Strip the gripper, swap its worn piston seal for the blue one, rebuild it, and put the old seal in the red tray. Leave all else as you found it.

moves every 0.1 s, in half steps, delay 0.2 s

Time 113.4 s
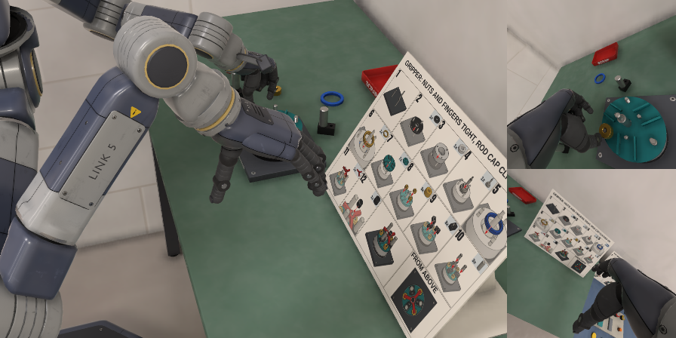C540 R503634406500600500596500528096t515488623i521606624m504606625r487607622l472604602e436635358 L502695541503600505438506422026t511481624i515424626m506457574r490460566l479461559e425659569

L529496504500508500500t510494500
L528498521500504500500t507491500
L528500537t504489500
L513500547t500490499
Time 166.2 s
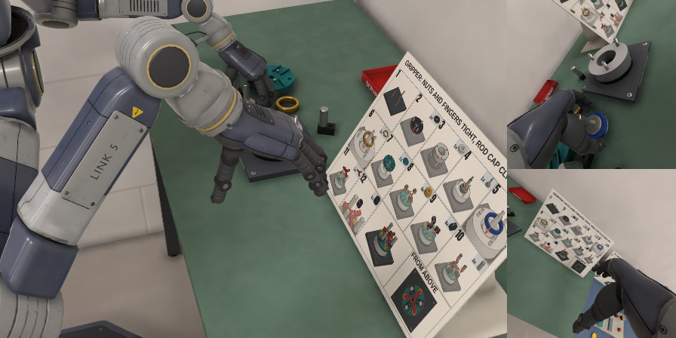C540 R503634406500600500596500528096t515488623i521606624m504606625r487607622l472604602e436635358 L494709563501600499409501540061t515491625i524415626m506415626r490460566l479461560e394658582

L507446499499494498500e510482515
L518432503500490500500e521474519
L531430503500484500500e535470518
L544442503500476500500e544474513
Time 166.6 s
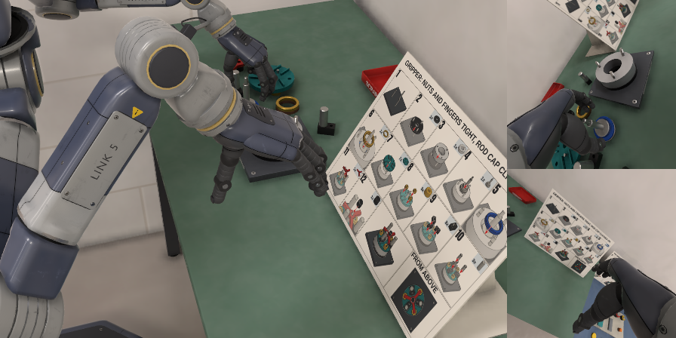C540 R503634406500600500596500528096t515488623i521606624m504606625r487607622l472604602e436635358 L495700563502600499408502538061t515491625i524415626m506415626r490460566l479461560e394654585

L552478504500472500500e548488502
L555518507500470500500e545502489
L551552505499472498500e539516478
L544572503500474497500e532522473
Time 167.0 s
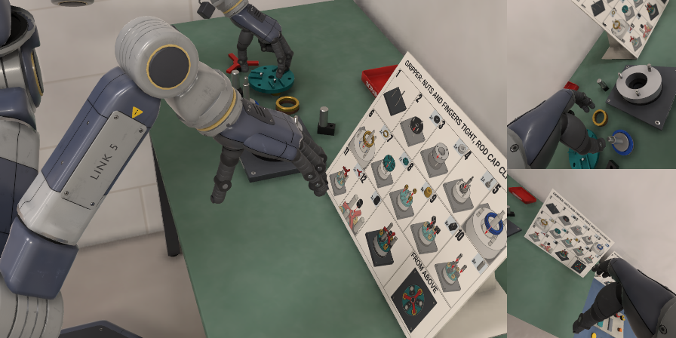C540 R503635406500600500596500528096t515488623i521606624m504606625r487607622l472604602e436635358 L503689564502600500403502525061t515491625i524415626m506415626r490460566l479461560e403649588

L534568503502480499500e527522473
L524552504502484499500e521518478
L513530503
L503512500
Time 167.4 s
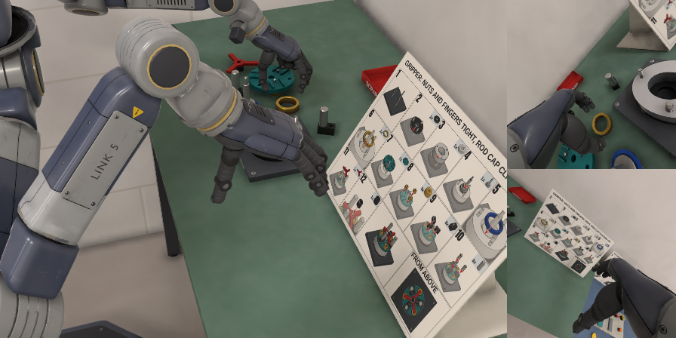C540 R503634406500600500596500528096t515488623i521606624m504606625r487607622l472604602e436635358 L515702565501600500400501504061t515491625i524415626m506415626r490460566l479461560e411653583

hold
L497500500500500500500
hold
hold
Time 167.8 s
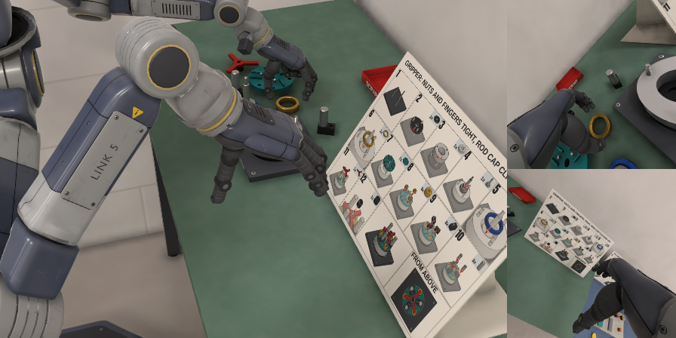C540 R503634406500600500596500528096t515488623i521606624m504606625r487607622l472604602e436635358 L517706566502600500400502500061t515491625i524415626m506415626r490460566l479461560e412654581

hold
L498512501
L498524501
L497524500
L497518500
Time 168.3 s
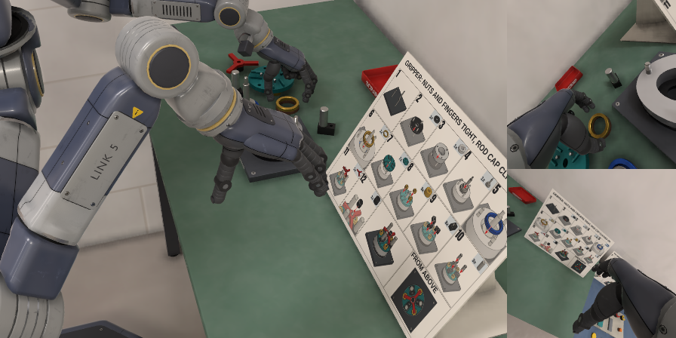C540 R503634406500600500596500528096t515488623i521606624m504606625r487607622l472604602e436635358 L517707566502600500400502500061t515491625i524415626m506415626r490460566l479461560e412655581

hold
hold
hold
Lt500496500i500503500m500505500
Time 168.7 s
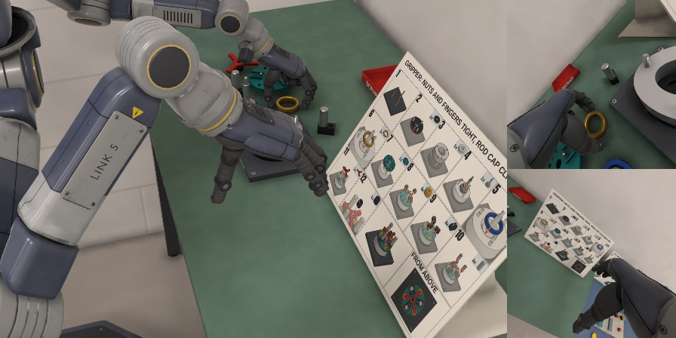C540 R503634406500600500596500528096t515488623i521606624m504606625r487607622l472604602e436635358 L517711566502600500400502500061t515491625i524415626m506415626r490460566l479461560e412656580

hold
Lt500496500i500504500m500505500
Lt500496500i500504500m500506500
Li500504500m500506500
Lt499496500i500505500m500506500
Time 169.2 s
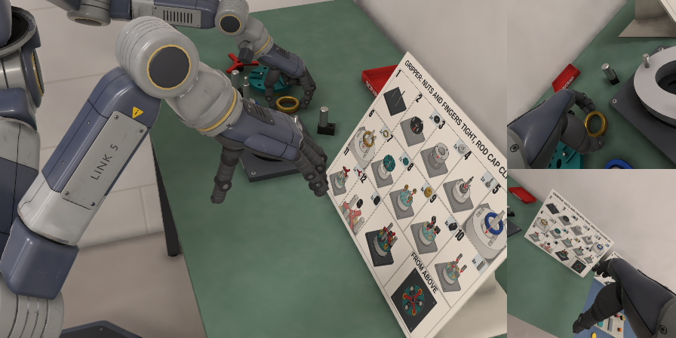C540 R503634406500600500596500528096t515488623i521606624m504606625r487607622l472604602e436635358 L517711566502600500400502500053t515488625i524418626m506420626r490460566l479461560e412656580

Lt499501500i500506500m500501500
Li500506499m500500499
Li500506499
Lt500495499i500501499m500503499
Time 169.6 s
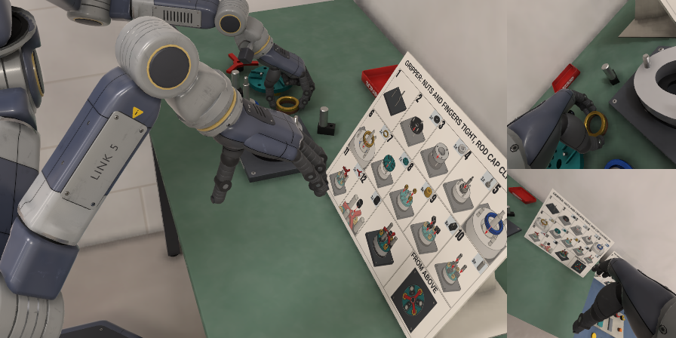C540 R503635406500600500596500528096t515488623i521606624m504606625r487607622l472604602e436635358 L517711566502600500400502500048t515486625i524423626m506423626r490460566l479461560e412656580

Lt501489499i499502500m500505499r500500497l500499498
Lt501488499m500505499l501500497
Lt501490499i499504500m500505499l501499497
Li500505499r500500497l501499497
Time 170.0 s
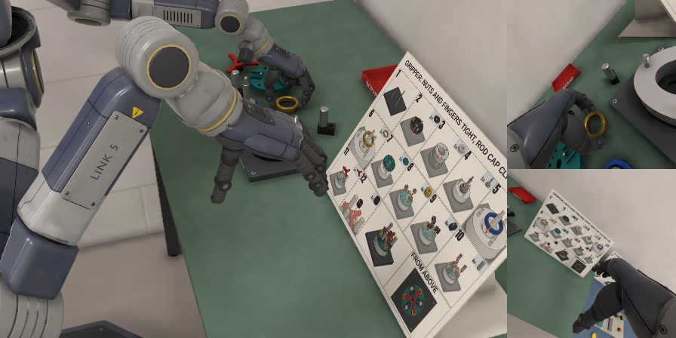C540 R503634406500600500596500528096t515488623i521606624m504606625r487607622l472604602e436635358 L517711566502600500400502500047t515486624i524425625m506424625r490460565l478461559e412656580

Lm500506499
Lr500500497l500500498
Lr500500497l500500498
L497494500
L497482500m500505499r500499497l500499498
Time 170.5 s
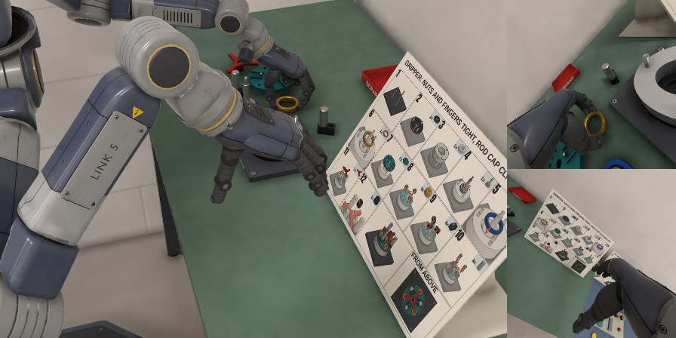C540 R503634406500600500596500528096t515488623i521606624m504606625r487607622l472604602e436635358 L517711566502600500400502500046t515486624i524426625m506425625r490460561l479460555e412656580

L490460500500504500500
L476438499500512500500
L459422497500520500500r499499498l500499498e471474531
L447412495500526500500e464468535
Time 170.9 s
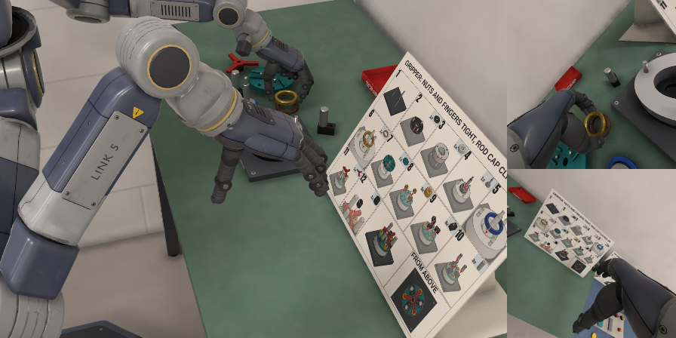C540 R503635406500600500596500528096t515488623i521606624m504606625r487607622l472604602e436635358 L515706566502600500400502502046t515486624i524426625m506425625r491459558l479459552e412655581

L438426494500532500500e457474530
L431454495500534500500e452486521
L435480494498532501500
L449498495498528501500
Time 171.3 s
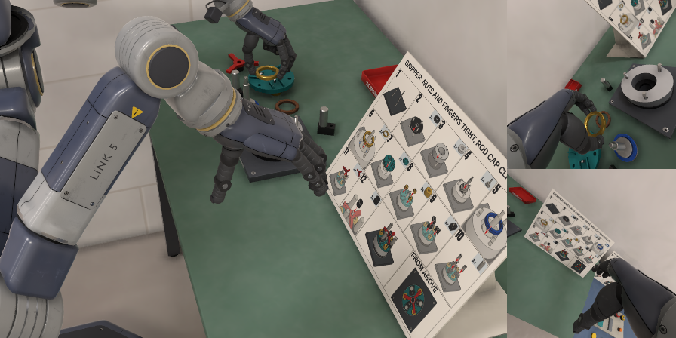C540 R503635406500600500596500528096t515488623i521606624m504606625r487607622l472604602e436635358 L504689565502600500403502523046t515486624i524426625m506425625r490458556l478458551e403650587

L466504497498520501500
L482504497498510501500
L492502499
hold
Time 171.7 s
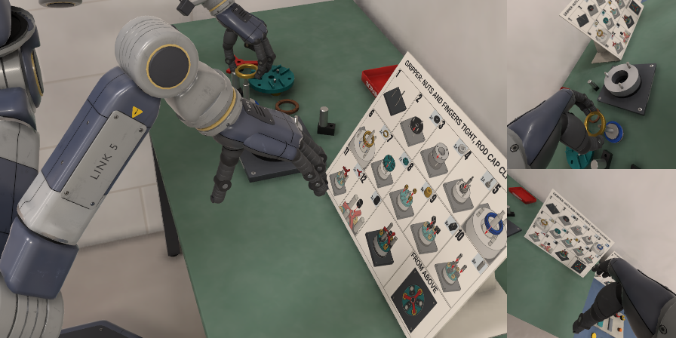C540 R503634406500600500596500528096t515488623i521606624m504606625r487607622l472604602e436635358 L494689564502600499408502539046t515486624i524426625m506425625r490458556l478458551e395650588

hold
hold
L499518498504500507500
L500540497507500515500
L503554497509500521500
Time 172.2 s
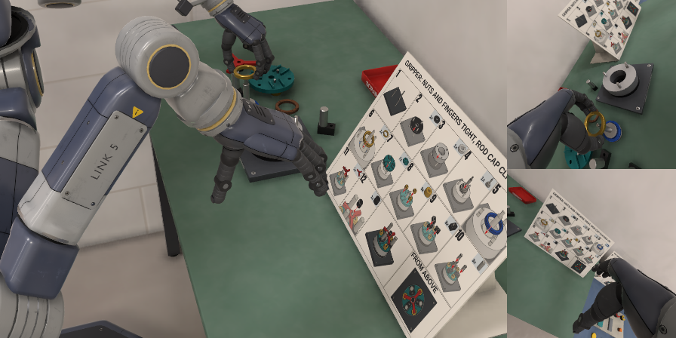C540 R503634406500600500596500528096t515488623i521606624m504606625r487607622l472604602e436635358 L494689563502600499408502540046t515486624i524426625m506425625r490458556l478458551e394650588

L505560496511500522500e547488500
L505552496511500520500
L503536497508500516500
L500518500505500509500
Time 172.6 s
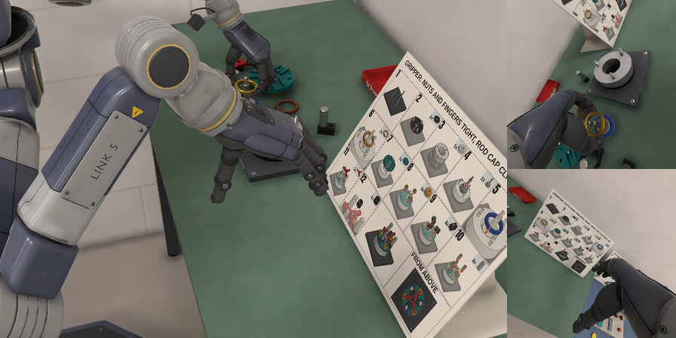C540 R503634406500600500596500528096t515488623i521606624m504606625r487607622l472604602e436635358 L494698563489599504409488540046t515486624i524426625m506425625r490458556l478458551e402649588

L498506501
L497500500
hold
hold
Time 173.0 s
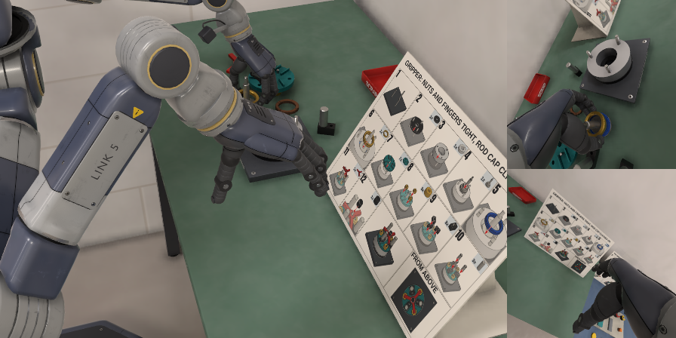C540 R503635406500600500596500528096t515488623i521606624m504606625r487607622l472604602e436635358 L495705563479597509411477539046t515486624i524426625m506425625r490458556l478458551e407648588

hold
hold
L500504500
L500508500
L500508500
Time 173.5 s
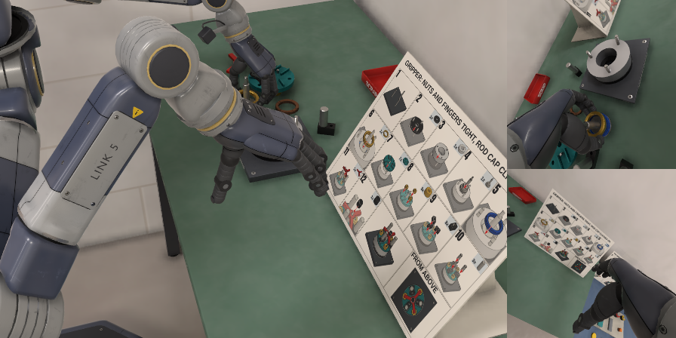C540 R503635406500600500596500528096t515488623i521606624m504606625r487607622l472604602e436635358 L495706563480597509411478539046t515486624i524426625m506425625r490458556l478458551e407648588

L500506500
L496504501
L493500501
L493498504499500498500
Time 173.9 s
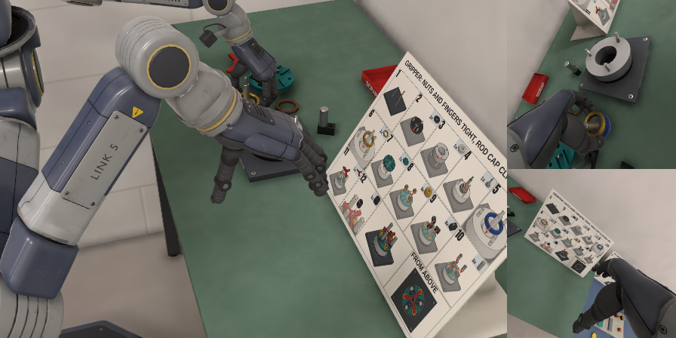C540 R503634406500600500596500528096t515488623i521606624m504606625r487607622l472604602e436635358 L495708563479597509411478539046t515486624i524426625m506425625r490458556l478458551e407649587

L493500504496500495500
L493500501494500487500
L491502502491500479500
L491502502488500473500
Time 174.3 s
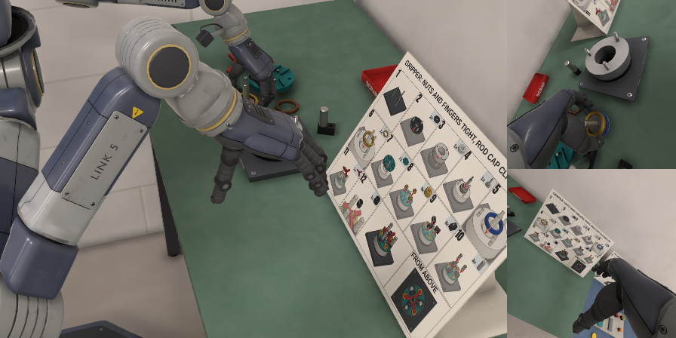C540 R503635406500600500596500528096t515488623i521606624m504606625r487607622l472604602e436635358 L494708563482598507410481539046t515486624i524426625m506425625r490458556l478458551e405650587

L493502504488500473500i499504500m500506498r500499500
L494504502493500482500
L498506501t501493500i499503500m500505499
L500504500t500498500i500501500m500501500
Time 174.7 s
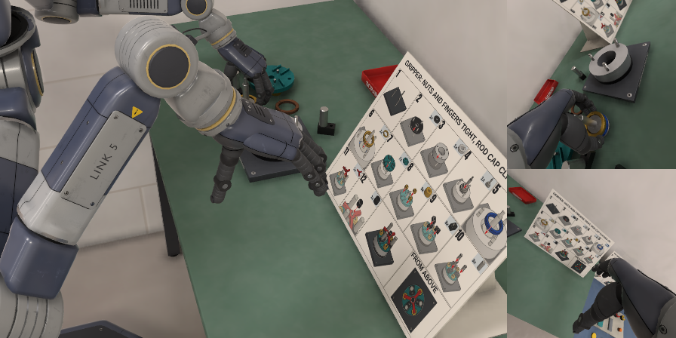C540 R503634406500600500596500528096t515488623i521606624m504606625r487607622l472604602e436635358 L493709564501600500408501540046t515486624i524426625m506425625r490458556l478458551e394656583

Lt500501500i500499500m500499501r500501500
Lt500501500i501497500m500497500
Lt500503500i500496500m500496500
Lt500504500i500495500m500495500
Lt500506500i500492500m500492500r500500503l500502504
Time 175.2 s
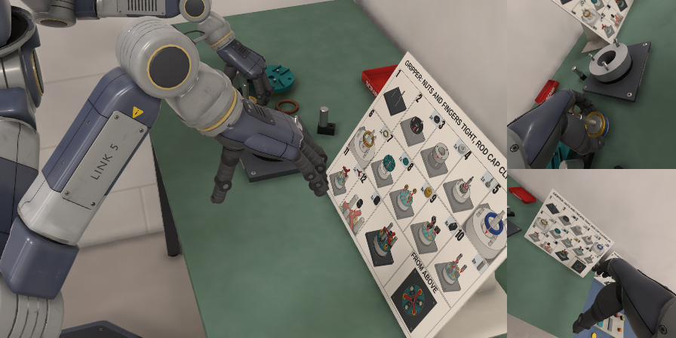C540 R503635406500600500596500528096t515488623i521606624m504606625r487607622l472604602e436635358 L494709564502600500408502540050t515488625i524424626m506423626r490458556l478458551e393658582

Lt500502500m500494500r500501503l500501503
Lr500501507l501502506
Ll501501503
Lt500499500r500500503
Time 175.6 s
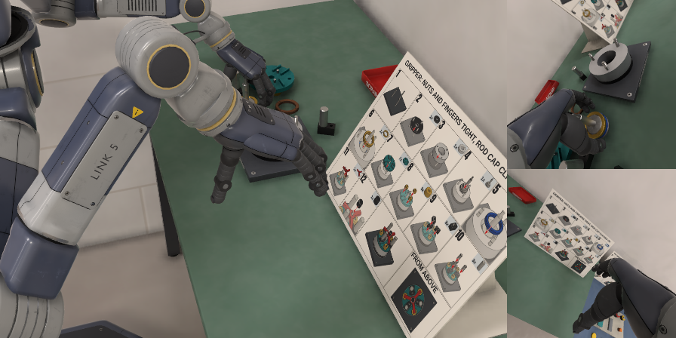C540 R503634406500600500596500528096t515488623i521606624m504606625r487607622l472604602e436635358 L494710564502600500408502540062t515493625i524417626m506416625r490459558l478460553e393658582

Lr500500502l500500502
Lr500500502
hold
Lr500500502l500500502
hold
L497488500
L497476500e502488512
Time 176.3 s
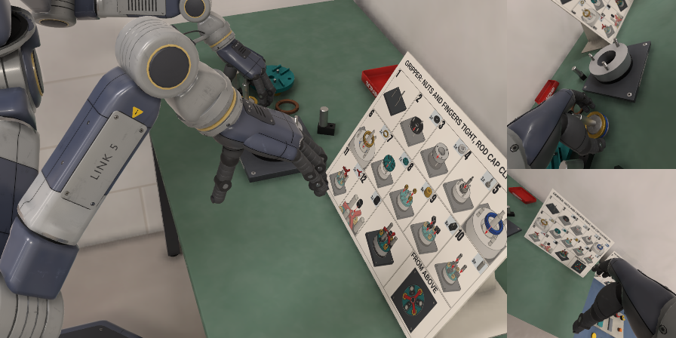C540 R503634406500600500596500528096t515488623i521606624m504606625r487607622l472604602e436635358 L494710564502600500408502540062t515492625i524415626m506415625r490460565l478461558e393658582

L498468501
L498466501t500496500i499504500m500504500
L499466498499500498500t500488500i499511500m500512500
L497466500i500511500m500512500
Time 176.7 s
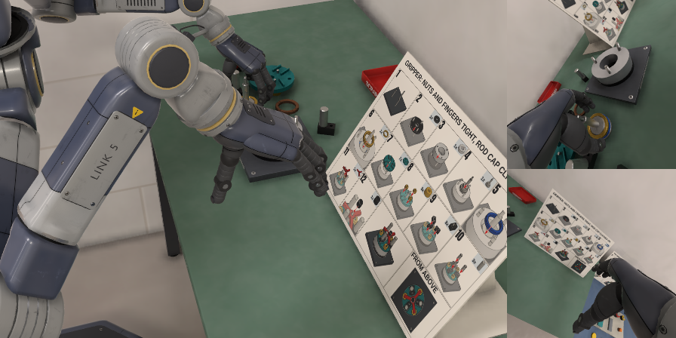C540 R503635406500600500596500528096t515488623i521606624m504606625r487607622l472604602e436635358 L493705564502600500408502540062t515492625i524415626m506415625r490460566l478461559e393656584

L496466501497500497500t500489500i500512500m500512500
L496464501498500494500t500491500i500506500m500505500
L496466501498500494500t500497500i500506500m500505500
L496466501496500493500t500497500
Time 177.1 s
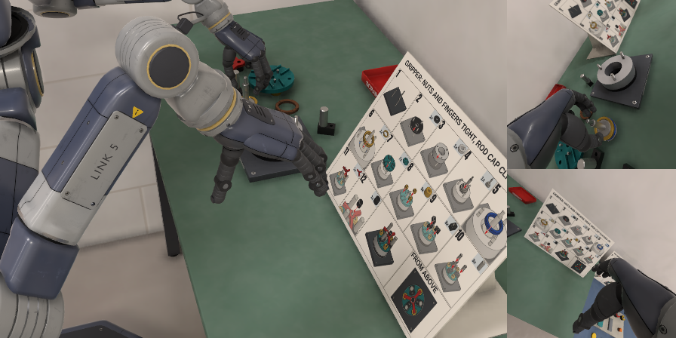C540 R503634406500600500596500528096t515488623i521606624m504606625r487607622l472604602e436635358 L493698564503600499408503540038t515480625i524427626m506427626r490460566l478461559e392654585

L496468501496500493500t500498499i500503499m500503499e491492505
L496472501498500494500t500493499i499504499m500504499r500500498l501500498
L496482501t500498500i500500499m500501500r500500501l501500500
L497492500i500499500m500499500r500500501
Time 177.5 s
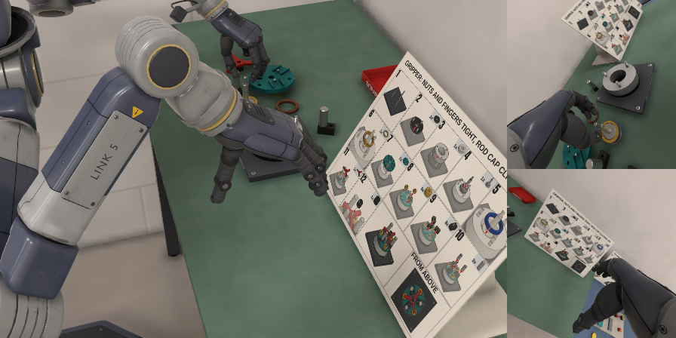C540 R503634406500600500596500528096t515488623i521606624m504606625r487607622l472604602e436635358 L493691564508600497409509540029t515476625i524432626m506432626r490460566l478461559e390653586

L497496500r500500501
Lm500499500
hold
hold
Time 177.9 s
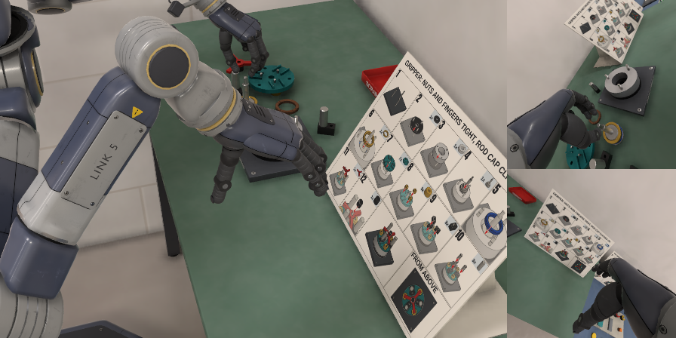C540 R503634406500600500596500528096t515488623i521606624m504606625r487607622l472604602e436635358 L493688564510599496409510540025t515473624i524433625m506433625r490460566l479461559e389653586

L498516501
L498534501
L497540500
L497536500
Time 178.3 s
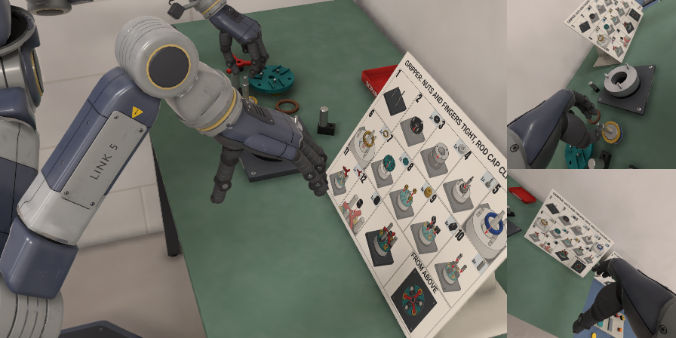C540 R503634406500600500596500528096t515488623i521606624m504606625r487607622l472604602e436635358 L493691564510599496409510540026t515473624i524433625m506433625r490460566l479461559e389653586

L498528501
L497518500
L497510500
hold
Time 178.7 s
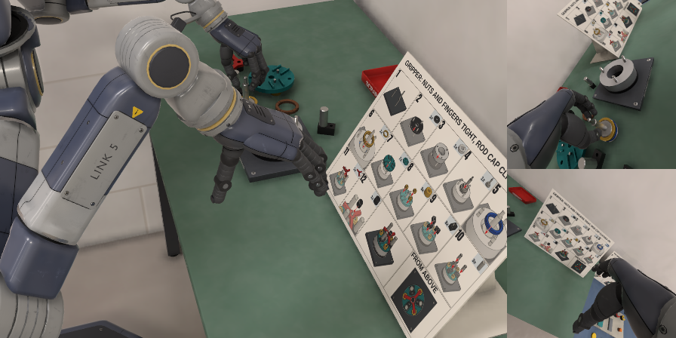C540 R503634406500600500596500528096t515488623i521606624m504606625r487607622l472604602e436635358 L493698564509599496409510540026t515473624i524433625m506433625r490460566l479461559e388656583

hold
Lt500495500i500503500m500504500
Li500504500
Lt500495500m500505500
Lt500495500i500504500m500505500
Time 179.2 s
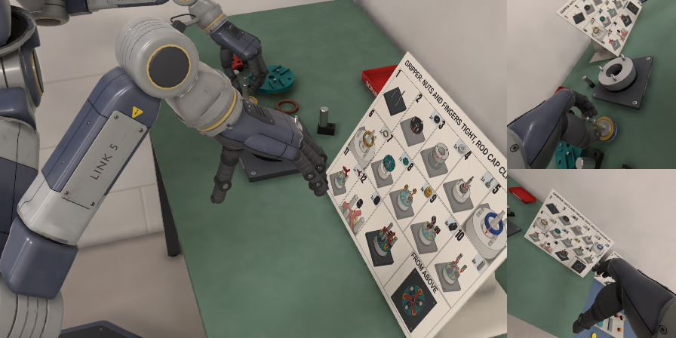C540 R503634406500600500596500528096t515488623i521606624m504606625r487607622l472604602e436635358 L493699564509599496409510540024t515473624i524433625m506433625r490460566l479461559e388657583

Lt500496500i500504500m500505500
Lt500496500m500505500
Lt500495500i500504500m500505500
Lt499500500i500504500m500505500
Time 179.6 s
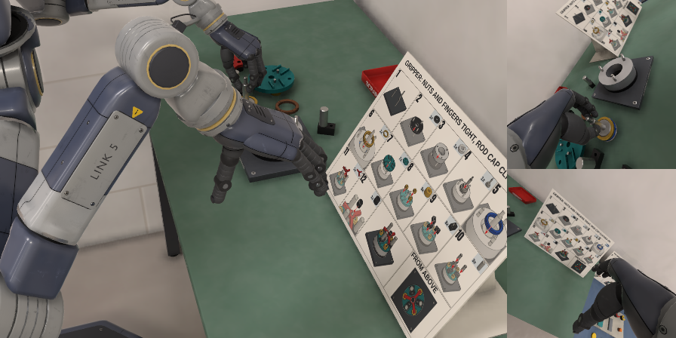C540 R503634406500600500596500528096t515488623i521606624m504606625r487607622l472604602e436635358 L493699564510599496409510540012t515466625i524438625m506440625r490460566l479461559e388657583

Li500504500m500500499
Li500504500m500499499
Li500505500
Lt500494499i500501500m500503500
Lt501490497i499502499m500505499r500500498l500500499
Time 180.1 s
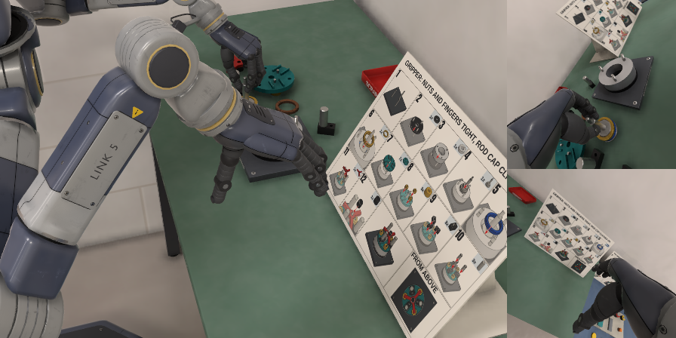C540 R503635406500600500596500528096t515488623i521606624m504606625r487607622l472604602e436635358 L493699564510599496409510540009t515467625i524443625m506442625r490460566l479461559e388657583

Lt501488496i499502498m499506498r500500497l500500497
Li499504498
Lm499506497r500500497
Lr500500497l501500498
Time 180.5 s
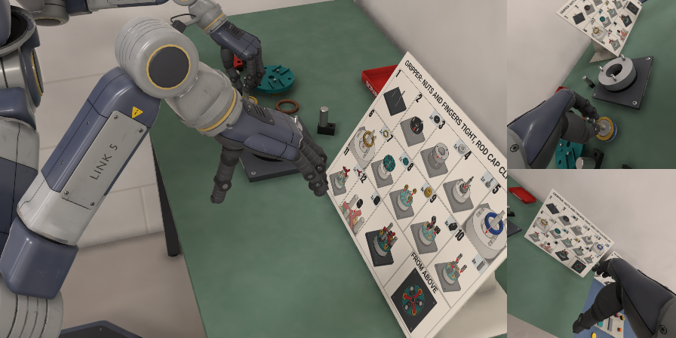C540 R503634406500600500596500528096t515488623i521606624m504606625r487607622l472604602e436635358 L493699564509599496409510540006t515464624i524444625m507442626r490460565l479461558e388657583

Ll501499498
Lr500500497l501499498
L497496500l500500498
L497490500r500500497l500500498
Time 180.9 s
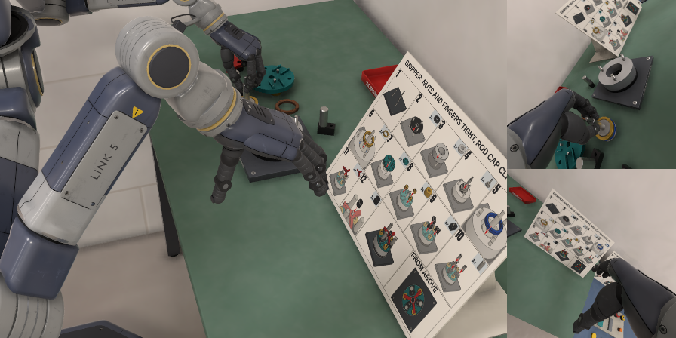C540 R503634406500600500596500528096t515488623i521606624m504606625r487607622l472604602e436635358 L493699564510599496409510540006t515464624i524445625m506442625r490460561l479460555e388657583

L500480497
L508460481499494498500r500499498l500499498e513486513
L514442463500488500500
L520436445500482500500t500489497i499504498m500507497
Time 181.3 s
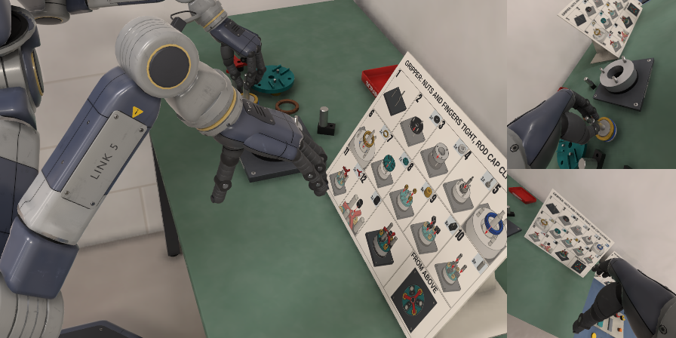C540 R503634406500600500596500528096t515488623i521606624m504606625r487607622l472604602e436635358 L493696563510599496408510539006t515464624i524445625m506442625r491460558l479460553e388657583

L525436433500478500500t501488496i499505498r499499499l500499499
L528440427500476500500t501486496m500508497
L530448426500474500500m500508496r499499499
L530468421500472500500r500499499e580498484
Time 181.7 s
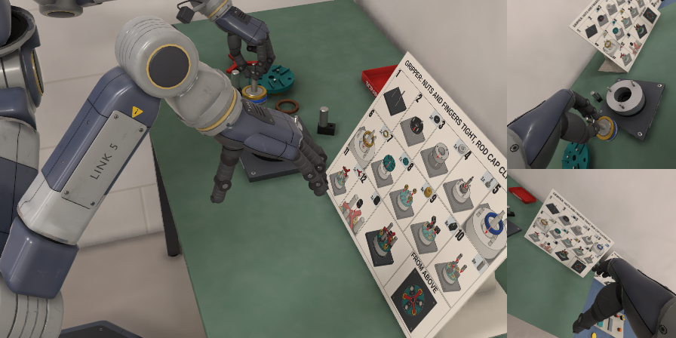C540 R503634406500600500596500528096t515488623i521606624m504606625r487607622l472604602e436635358 L498683551510599498404510526005t515464624i524445625m506442625r490459557l479459551e396654585

L532486416500470500500i498505498r500498499e582502471
L528496427499474498500e573504466
L520498445499480498500
L509498470500488500500
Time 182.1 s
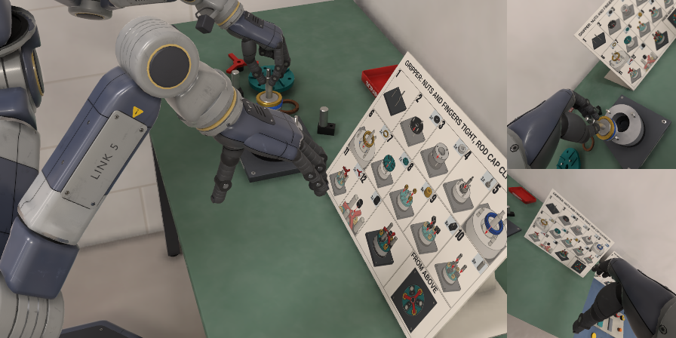C540 R503634406500600500596500528096t515488623i521606624m504606625r487607622l472604602e436635358 L506677534510599500401510505005t515463624i524445625m506442625r490457556l478458551e413654581

L503498487
hold
hold
hold
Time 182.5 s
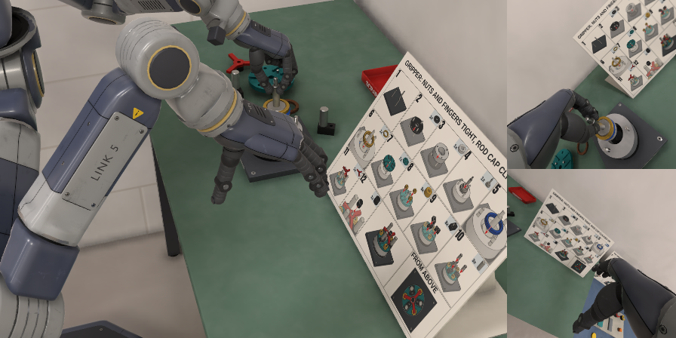C540 R503635406500600500596500528096t515488623i521606624m504606625r487607622l472604602e436635358 L509677528510599501401510498005t515464625i523445625m506442625r490457556l478458551e421654577

hold
L497514500500500503500
L497526500
L496528501500500503500t500487495
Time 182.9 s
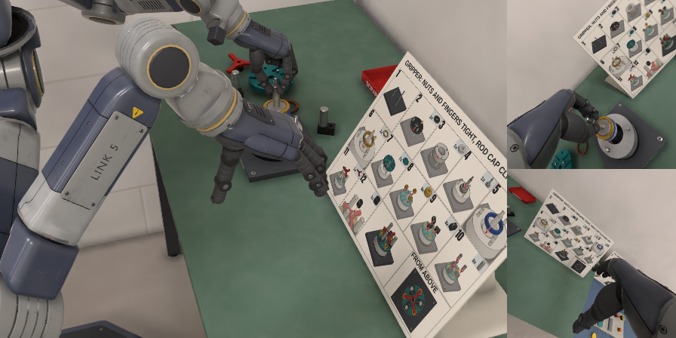C540 R503635406500600500596500528096t515488623i521606624m504606625r487607622l472604602e436635358 L509677528510599500401510498005t515464625i523445625m506442625r490457556l478458551e421654577

L497522503
L498514501
hold
hold
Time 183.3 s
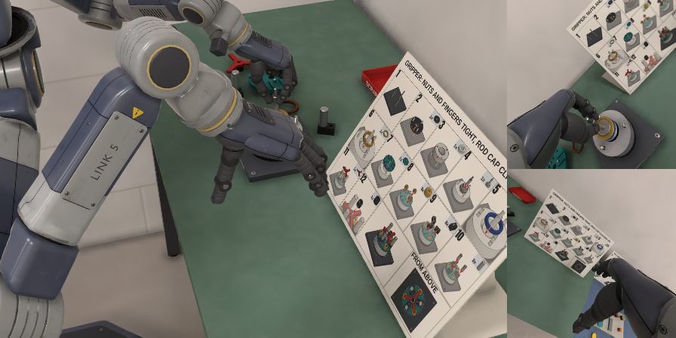C540 R503635406500600500596500528096t515488623i521606624m504606625r487607622l472604602e436635358 L509684528508600500400508498005t515464624i523445625m506442625r490457556l478458551e420656576

hold
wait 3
L497500500
L497502500500500497500
L497504500
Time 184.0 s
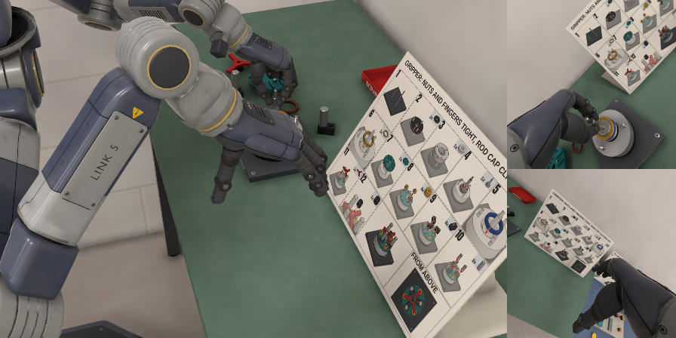C540 R503635406500600500596500528096t515488623i521606624m504606625r487607622l472604602e436635358 L509684528508600500400508498005t515464624i523445625m506443625r490457556l478458551e419657576

L496506501
L496508501
L497510500
L498510501t499487496m500509496
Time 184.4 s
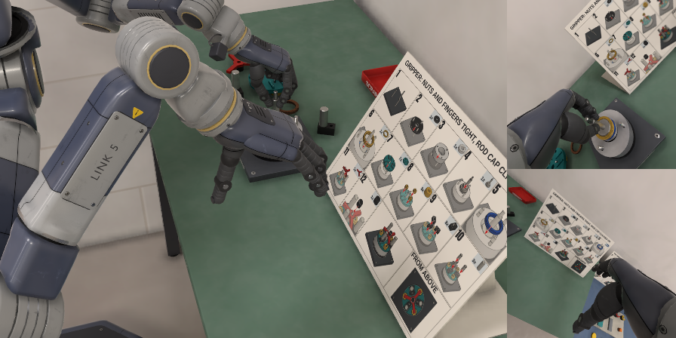C540 R503635406500600500596500528096t515488623i521606624m504606625r487607622l472604602e436635358 L508685528509600500400509498005t515464624i523445625m506443625r490457556l478458551e418658575

L498508501e500498503
L497508503
L497508503
L497510500i500504499
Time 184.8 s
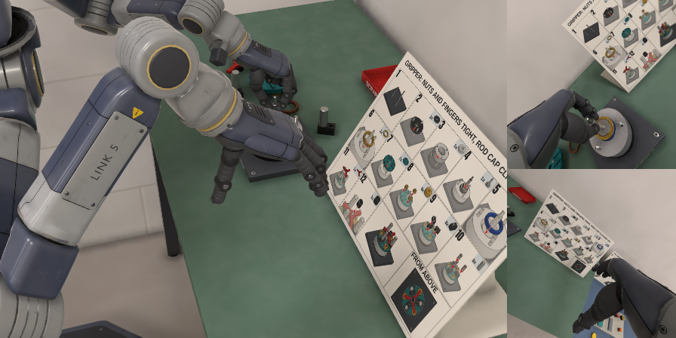C540 R503635406500600500596500528096t515488623i521606624m504606625r487607622l472604602e436635358 L508688527509600500400509498005t515464624i523445624m507443625r490457556l478458551e417658575

L497510500
L497510500
L498508501
L498508501
